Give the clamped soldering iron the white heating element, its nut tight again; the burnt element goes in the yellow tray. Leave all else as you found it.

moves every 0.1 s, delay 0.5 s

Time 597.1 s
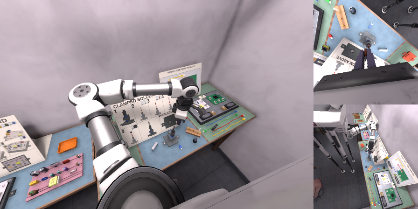C546 R530621332500600500467500406009e440563318

R510555500500506500500
R505551501500504500500
R502546501500503500500
R500535500
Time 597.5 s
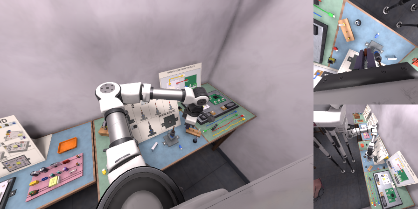C546 R545636333500600499459499409009e454568327

R500525500
R500515500
R500509500
R499504500
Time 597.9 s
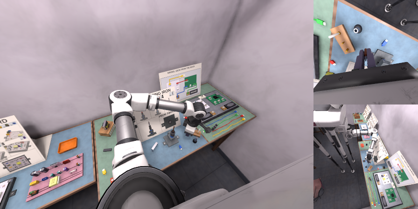C546 R548660333500600499451499413009e460582331

R499502500500500500519
R500501500
hold
hold
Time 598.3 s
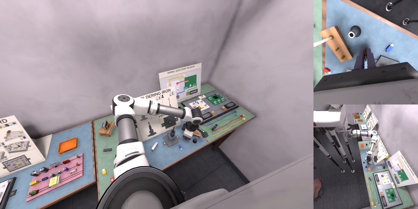C546 R549667333500600500451500413009e461586331

hold
hold
hold
hold
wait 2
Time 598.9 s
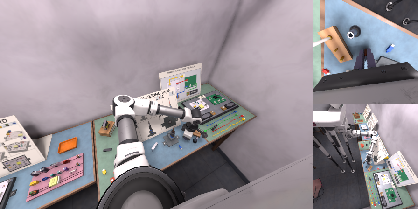C546 R549668333500600500451500413009e461587331

hold
hold
R500496500
R500489500
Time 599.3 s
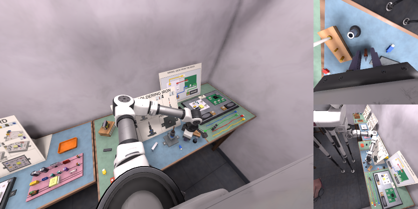C546 R549668333500600500451500413028e461587331

R500478500
R500468500500499500500
R499458500500497500500
R497452499500495500500
R493449499500494500500
R487449499500493500500
R479452498500493500500
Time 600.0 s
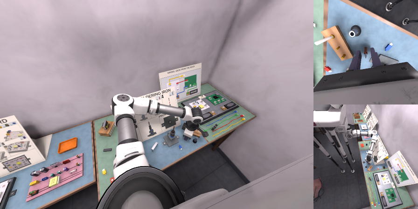C546 R549662333500600500451500413028e460582331

R472458497500493500500e472481483
R465468497500493500500e467489479
R461478498499494500500e463492475
R464491498499496500500e469497477
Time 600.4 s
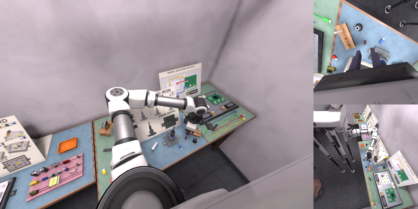C546 R547645333500600500456500410028e457574330

R471502498500497500500
R483514498
R492521500
R498522501
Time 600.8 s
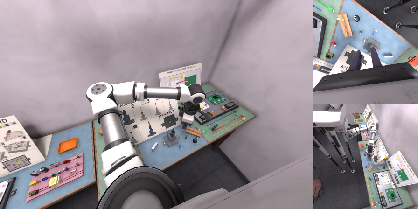C546 R534626332500600501467501406028e442565320

R499519500
R500513500
R500508500
R500504500
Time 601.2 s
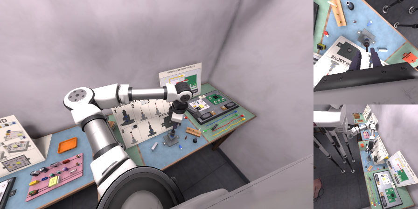C546 R524626331501600500470501405028e435566315

hold
hold
R500500500500500500472
hold
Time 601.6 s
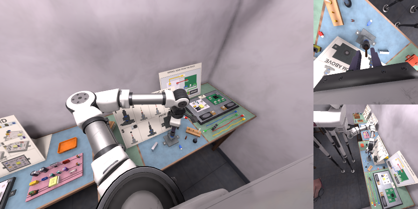C546 R524634331501600500470500405028e435569315

hold
hold
hold
hold
hold
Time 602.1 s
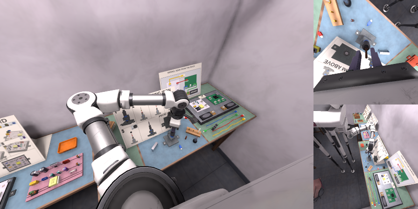C546 R524635331501600500470500405028e435570315

hold
R501496501
R501491501
R500483501
R500475502500499500500
R498464507500497499500
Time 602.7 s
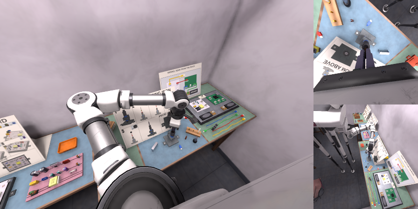C546 R524635331500600500470500405005e435570315

R496455511499494497500e495484492
R493451518499492496500e493487491
R490452524499490495500
R487455531499489494500
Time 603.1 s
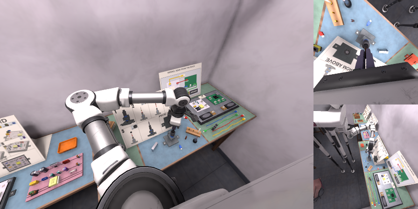C546 R524631331500600500470500405005e435568315

R486458535499487494500
R485461538499486493500
R484464540500486493500
R482468543501486493500e500495498
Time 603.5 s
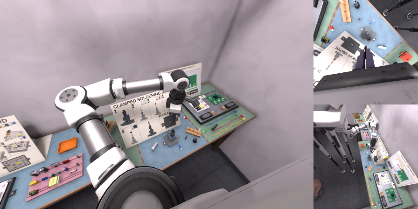C546 R521613337504600499479500402005e433562312

R482471545501485493500e502497501
R481474547501485493500e504498503
R480478548502485493500e506497505
R479484550502486494500e508499507
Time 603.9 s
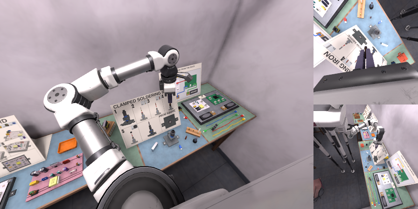C546 R515595352514599499498499400005e431557309

R478489551502487494500
R479498551503489495500
R479507548503490496500
R482518541502491497500
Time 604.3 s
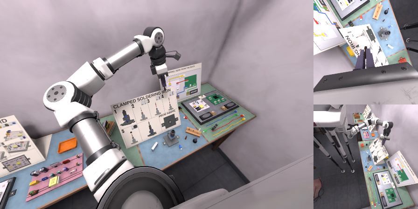C546 R508584371524597504518499402005e432555309

R485528534502493497500
R489539526
R491548520501498500500
R495554513
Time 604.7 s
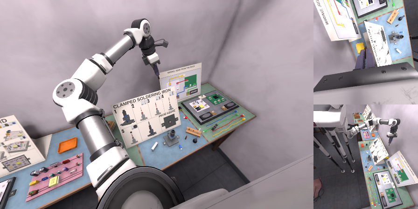C546 R499580392531595511535499406005e436555313

R497556508
R498557503e494533499
R499556501
R499553500
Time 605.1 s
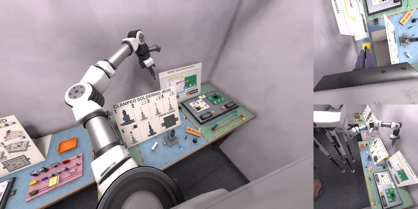C546 R493593405533593515542500409005e438561316

R499546500
R500536500
R500526500
R500516500
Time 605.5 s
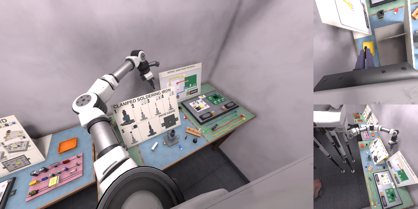C546 R492616407532593515543500410005e437573317

R500509500
R500504500
hold
hold
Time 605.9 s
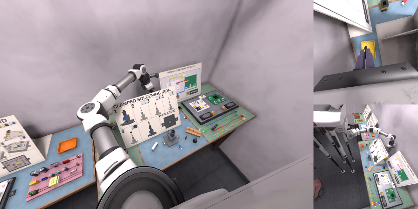C546 R492634408533593515543500410005e436584316

hold
hold
hold
R501499500
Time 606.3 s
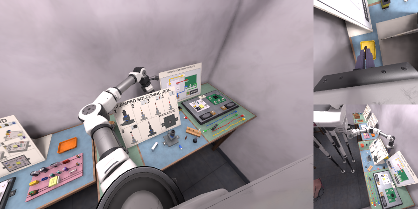C546 R492637408532593516543500410005e436585316

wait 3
Re499490500
Re499475501
R500499500
Re503459500
R500500500e508452503
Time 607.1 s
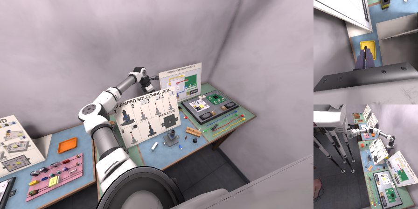C546 R492637408532593516543500410005e436585316

Re511453502
Re513463502
Re515465502
R500499501e517468502
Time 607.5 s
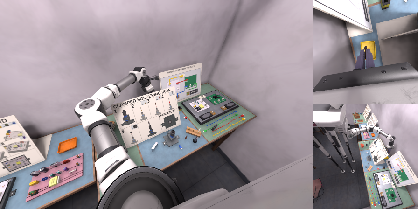C546 R493637407533593515543500410005e435579317

R500499501501501500500e519471503
Re521473504
R500499500e518478502
Re511488501
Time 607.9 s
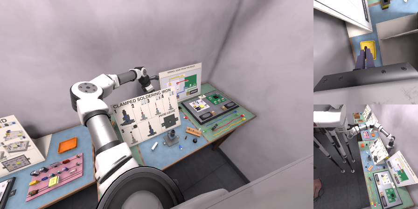C546 R492637407533593515543499410005e439561317

hold
hold
hold
R500504500
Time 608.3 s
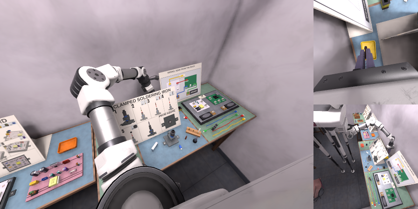C546 R492637408533593516543500410005e447549318

R500511500e496509502
R500521500e491520504
R500529500499499500500e488529504
R500533499e488533504
R500534499e492530504
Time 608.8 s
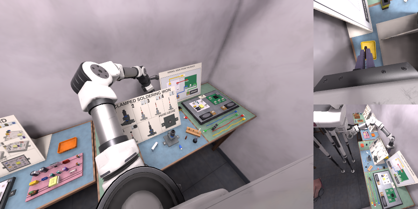C546 R492637407533593516543500410005e450546319

R500531500
R500527500
R500520500
R499514500
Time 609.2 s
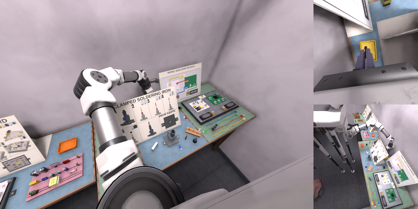C546 R492644407533593515543500410005e447553320

R500509500
R500506500500500500517
hold
hold
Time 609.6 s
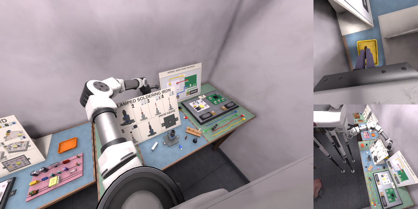C546 R493657407533593515543499410005e445563322

R500500500
hold
hold
hold
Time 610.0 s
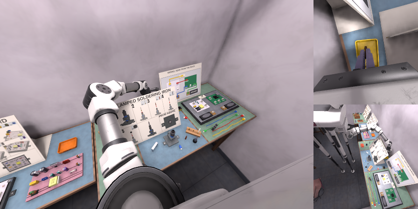C546 R492662407533593515543499410005e446566323

R500494500
R500487500
R500474500
R500463499
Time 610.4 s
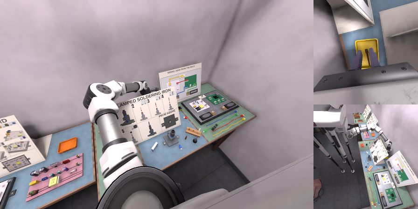C546 R492662407533593515543499410022e446566323

R500451500
R501445500e496476490
R501442500e495479489
R500442500e497479490
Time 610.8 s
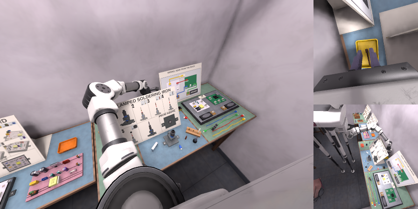C546 R492659407533593515543500410022e445564322

R501442499500501500500e497482491
R502442498499503501514e497489493
R504444495499505502500e497496496
R508445491499507502500e499498499
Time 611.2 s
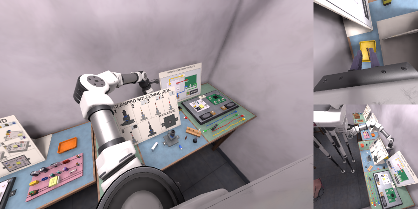C546 R492641407532593515543500410022e444554319

R512451486498508503500e500498498
R518458481498508503500e502497500
R526469475498509503500e501499500
R533478471499510503500e502497500
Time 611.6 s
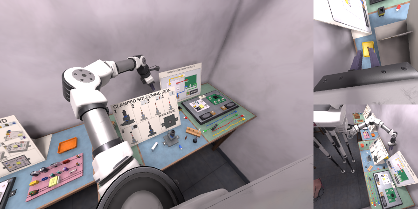C546 R493617407532594515542500409022e443547315

R539487467499511504500e503501503
R544494465499512505500e507501506
R546502465499513505500
R546507465499513505500
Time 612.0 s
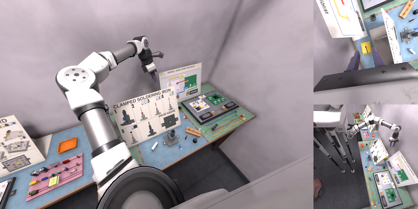C546 R497596402529595510532500405036e442546314

R545512465499514505500e514504511
R544516466499514505500e516512515
R543519467499514504500e518510515
R542521468500513505500e522505514
